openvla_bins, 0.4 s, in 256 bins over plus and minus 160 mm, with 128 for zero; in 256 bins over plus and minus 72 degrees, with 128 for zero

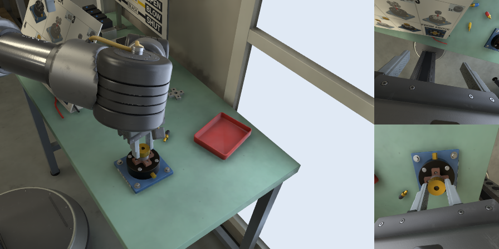R -116 63 878, -7 71 70, -70 46 -54, 35. L -379 -329 875, -7 72 70, 62 57 -53, 110. Camera 749, 7 -72 -70

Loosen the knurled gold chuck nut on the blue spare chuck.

128 128 128 134 69 71 58 128 128 128 128 128 128 255
